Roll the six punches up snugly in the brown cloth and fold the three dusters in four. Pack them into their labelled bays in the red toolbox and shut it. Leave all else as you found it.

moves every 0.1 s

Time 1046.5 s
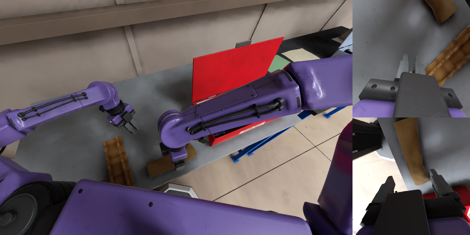C556 R498620288500600500470500595088e569521282 L451629319529594482448499415016e372570274 E509556

B500500541
B500500524
hold
R502500500 L502500501
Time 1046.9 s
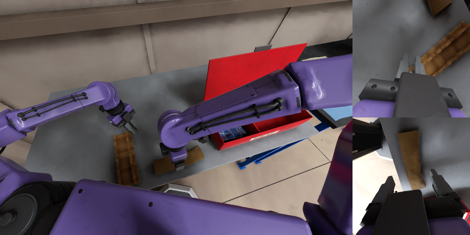C556 R498620288500600500470500595088e570521282 L451629319529594482448500415016e372570274 E509556

hold
L501500500
hold
hold
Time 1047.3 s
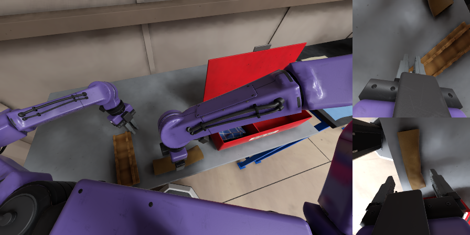C556 R498620288500600500470500595088e569521282 L451629319529594482448499415016e372570275 E509556

hold
hold
R500502500500500500494
R500504500
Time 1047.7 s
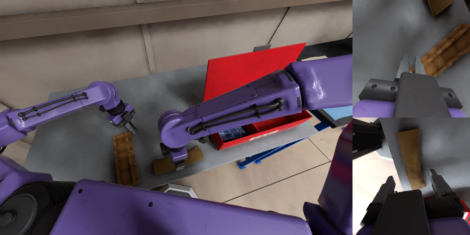C556 R498621288500600500470500595082e569521282 L451629319529594482448499415016e372570275 E509556

R500508500
R501511500500501500500
R502516501
R502519501
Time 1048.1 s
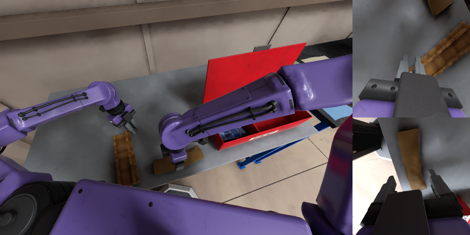C556 R499625288500600500470500596082e568522283 L451629319529594482448499415016e372570275 E509556

R501522501500501500500
R501524501
R501524501
R501524501500501500500e491511509
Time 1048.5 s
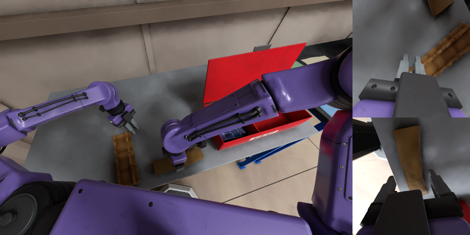C556 R499632288500600500471500596082e564525286 L451629319529594482448499415016e372570275 E509556

R501520501
R500516500
R500512500
R500510500
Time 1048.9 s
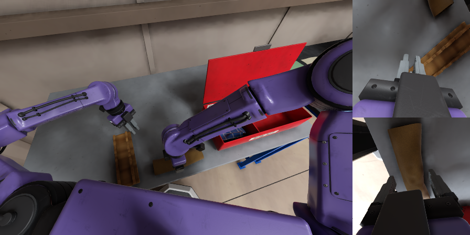C556 R499640288500600500472501596082e561528288 L451629319529594482448499415016e372570275 E509556

R500509500
R500509500
R501510500
R501510500
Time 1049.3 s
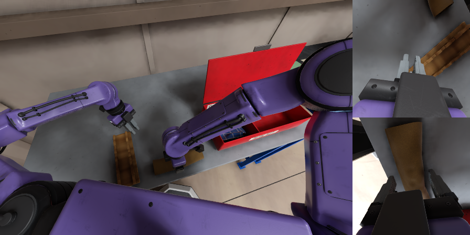C556 R499643289500600500472500596082e559530289 L451629319529594482448499415016e372570275 E509556

R500509499
R500508500
R500507500
R500506500
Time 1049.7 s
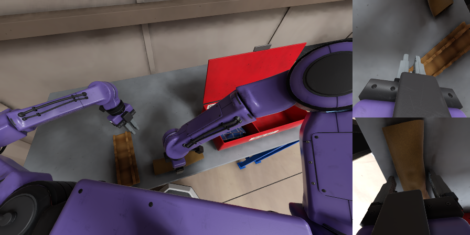C556 R499647289500600500472500596082e557531290 L451629319529594482448499415016e372570275 E509556

R500504500
R500502500
hold
hold
R500500500500500500497
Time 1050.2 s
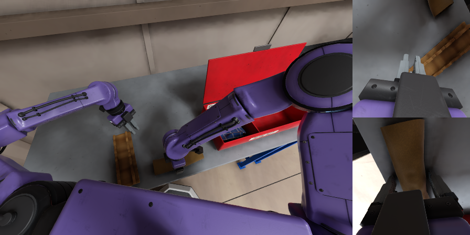C556 R499648289500600500472500596082e556532290 L451629319529594482448499415016e372570275 E509556

hold
R500500500500500500497
hold
R500500500500500500497
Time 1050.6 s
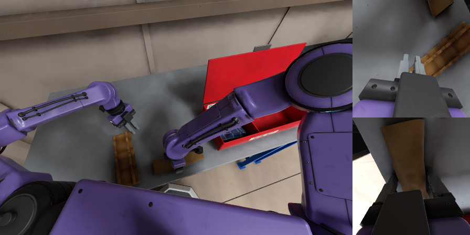C556 R499648289500600500472500596076e556532290 L451629319529594482448499415016e372570275 E509556

hold
R500500500500500500497
hold
R500500499500500500497
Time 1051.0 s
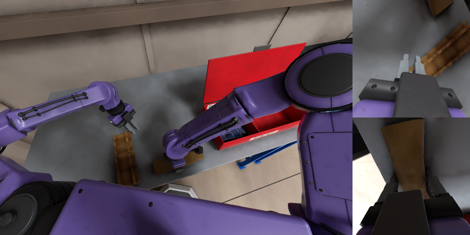C556 R499648289500600500472500596070e556532290 L451629319529594482448499415016e372570275 E509556

hold
R500499500500500500497
hold
R500500500500500501497
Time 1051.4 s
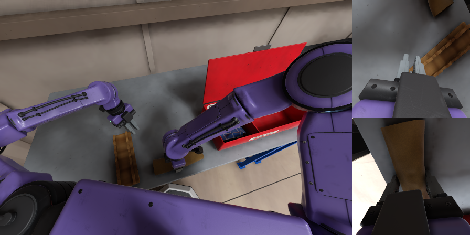C556 R499648289500600500472500596064e556532290 L451629319529594482448499415016e372570275 E509556

hold
R501500500500500500497
hold
R500500500500500500497
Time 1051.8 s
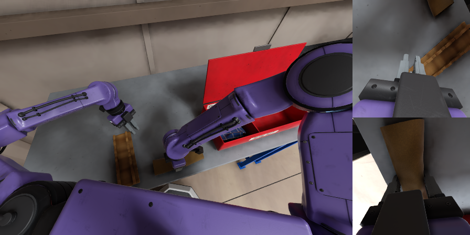C556 R499648289500600500472500596058e557531290 L451629319529594482448499415016e372570275 E509556

hold
R500500500500500500497
hold
R500500500500500500497
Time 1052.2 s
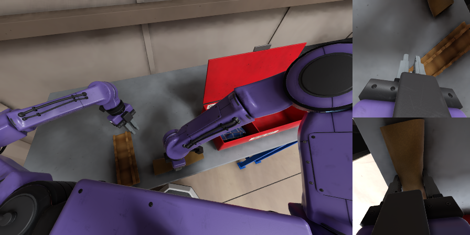C556 R499648289500600500472500596053e557532290 L451629319529594482448499415016e372570275 E509556

hold
R500500500500500500497
hold
R500500500500500500497
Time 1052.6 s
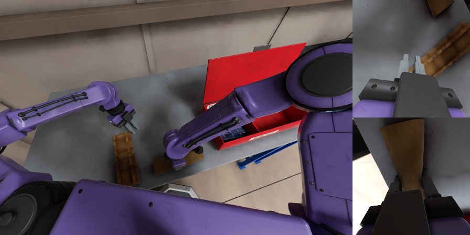C556 R499648289500600500472500596049e557531290 L451629319529594482448499415016e372570275 E509556

hold
R500500499500500500497
R500500500500500500497
hold
R500501500500500500497
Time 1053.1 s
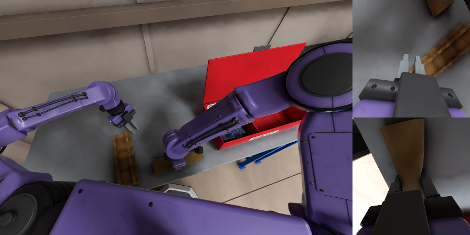C556 R499647289500600500472500596047e557531290 L451629319529594482448499415016e372570275 E509556

hold
hold
R500500500500500500497
hold
R500499500500500500497
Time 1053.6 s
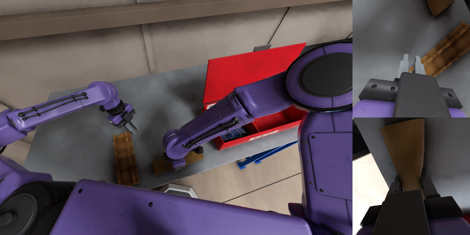C556 R499648289500600500472500596047e557531290 L451629319529594482448499415016e372570275 E509556

R500499500500500500497
R500498500500500500497e503500501
R500497500500500500497e505500501
R500496500500500500497
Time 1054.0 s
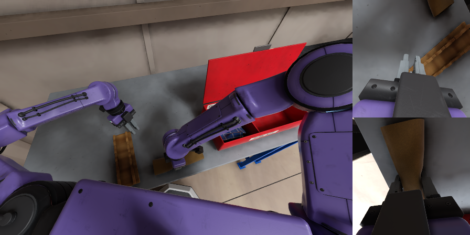C556 R499647289500600500472500596047e557532290 L451629319529594482448499415016e372570275 E509556

R500496500500500500497
R500496500
R500496500500500500497
R501497499500500500497
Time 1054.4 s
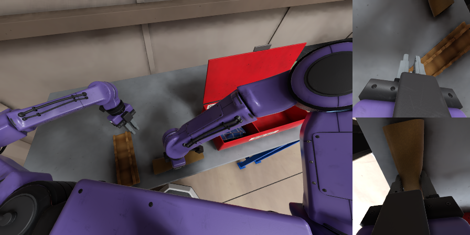C556 R499646289500600500472500596042e558531290 L451629319529594482448499415016e372570275 E509556

R501497499500500500497
R501497499500500500497
R500496500500500500497
R500497500500500500497
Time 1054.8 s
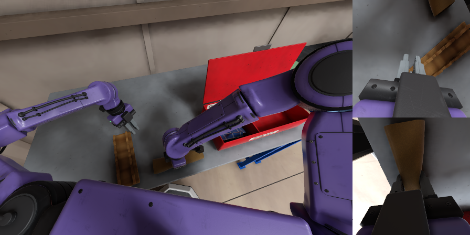C556 R499645288500600500472500596038e559530289 L451629319529594482448499415016e372570275 E509556

R500497500
R500498500500500500497
R500498500
R500498500500500500497
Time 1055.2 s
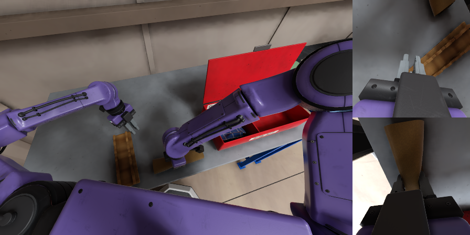C556 R499644289500600500472500596037e559530289 L451629319529594482448499415016e372570275 E509556

hold
R500499500500500500497
R500499500500500500497
R500499499500500500497
R500499499500500500497
R500499500500500500497
R500498500
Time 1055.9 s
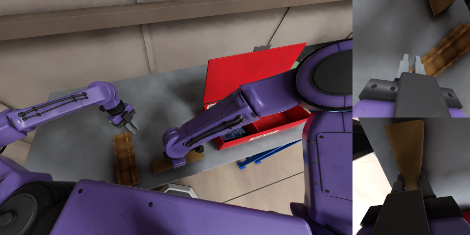C556 R499644289500600500472500596036e559530289 L451629319529594482448499415016e372570275 E509556

R500498500500500500497
R500497500500500500497
R500496500500500500497
R500495500501500500497
R500495499500500500497
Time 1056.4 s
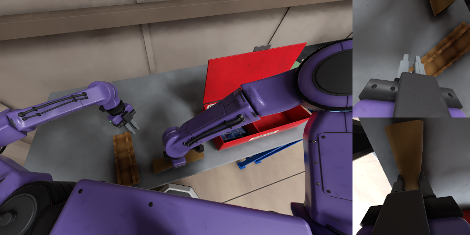C556 R499643289500600500472500596036e559530289 L451629319529594482448499415016e372570275 E509556

R500495499500500500497
R500495499500500500497
R501494500
R501493500500500500497
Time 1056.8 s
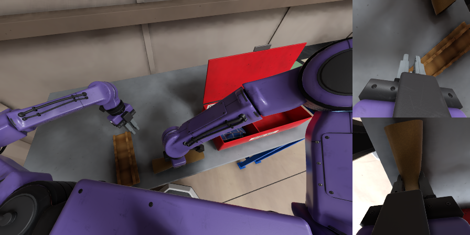C556 R499642288500600500472500596036e559529288 L451629319529594482448499415016e372570275 E509556

R500493500
R500494500
R500495500
R500495500
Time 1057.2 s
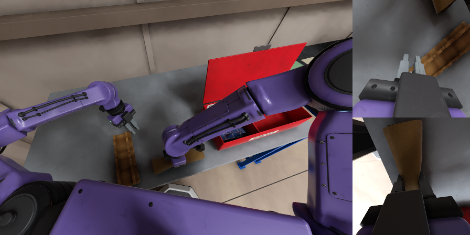C556 R499640289500600500472500596036e560528288 L451629319529594482448499415016e372570275 E509556

R500495499
R500494499
R500494499
R500495500
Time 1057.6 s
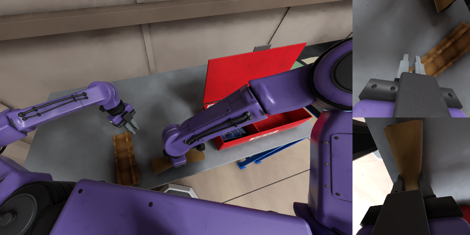C556 R499639288500600500472500596036e561527287 L451629319529594482448499415016e372570275 E509556

R500496500
hold
R500497500
hold
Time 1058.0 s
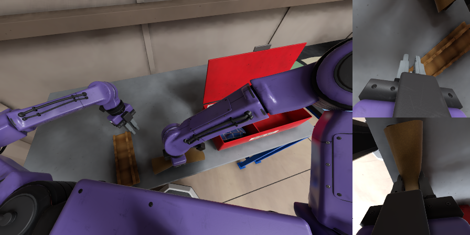C556 R499638289500600500472500596036e561527287 L451629319529594482448499415016e372570275 E509556

hold
R500498500500500500497
hold
hold
R500499499
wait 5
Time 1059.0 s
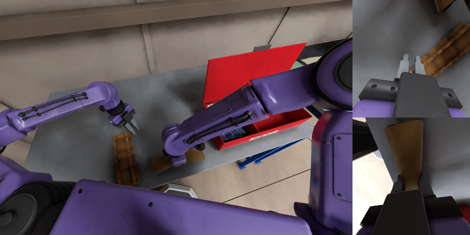C556 R499638288500600500472500596036e561527287 L451629319529594482448499415016e372570275 E509556

hold
hold
hold
hold
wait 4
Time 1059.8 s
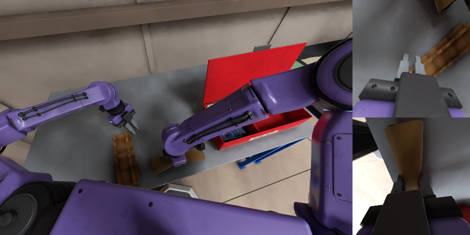C556 R499638288500600500472500596036e561527287 L451629319529594482448499415016e372570275 E509556

hold
hold
hold
hold
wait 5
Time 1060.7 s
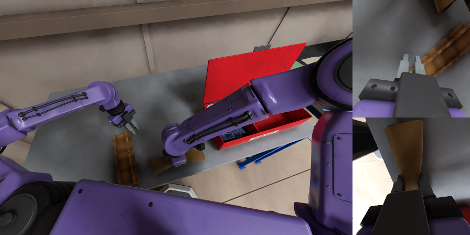C556 R499638288500600500472500596036e561527287 L451629319529594482448499415016e372570275 E509556

hold
hold
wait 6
R501498500500500500497
hold
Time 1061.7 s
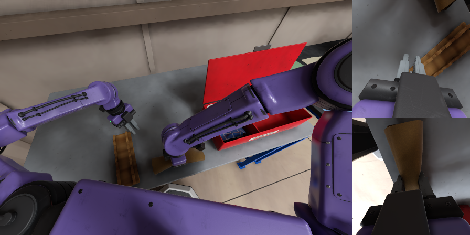C556 R499638288500600500472500596036e561527287 L451629319529594482448499415016e372570275 E509556

hold
hold
hold
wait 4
R500497499
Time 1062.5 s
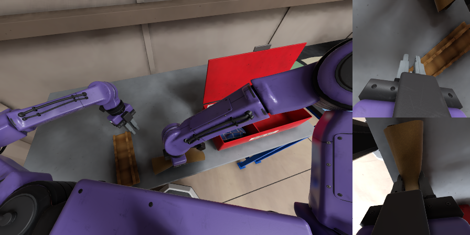C556 R499638289500600500472500596036e562527287 L451629319529594482448499415016e372570275 E509556

R500496499500500500497
R500494500
R500492500
R500490500
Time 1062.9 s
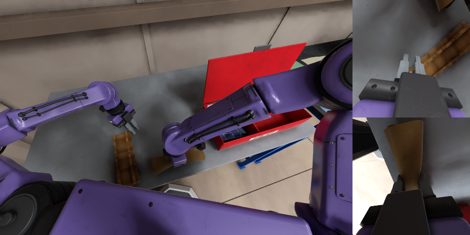C556 R499637288500600500472500596036e562526286 L451629319529594482448499415016e372570275 E509556

R500488500
R500487500500500500497
R500486500e508497497
R500485500500500500497
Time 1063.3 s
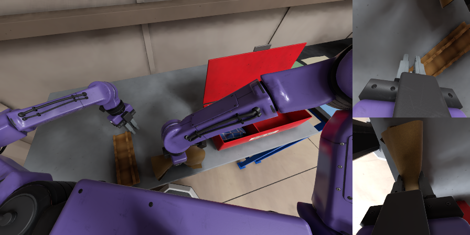C556 R499632289500600500472500596036e564525285 L451629319529594482448499415016e372570275 E509556

R501483500
R501482500
R501482500
R500483501
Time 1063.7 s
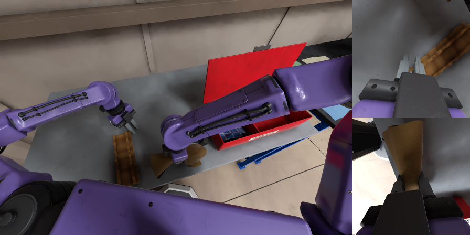C556 R499626289500600500472500596036e567523283 L451629319529594482448499415016e372570275 E509556

R500483501
R500483502
R501482502
R502481502500500500497
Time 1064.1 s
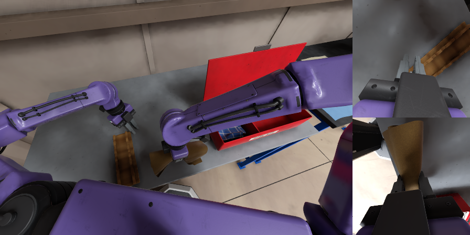C556 R499621289500600500472500596036e570521281 L451629319529594482448499415016e372570275 E509556

R504479503
R506478505500500500497e515497494
R508477506500500500497
R510478507500501500497
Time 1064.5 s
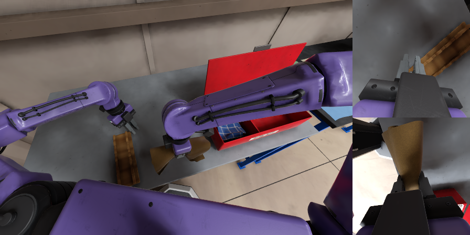C556 R501613291500600500472500596036e575519279 L451629319529594482448499415016e372570275 E509556

R512479508500501500497
R513481509
R514482510
R515485511
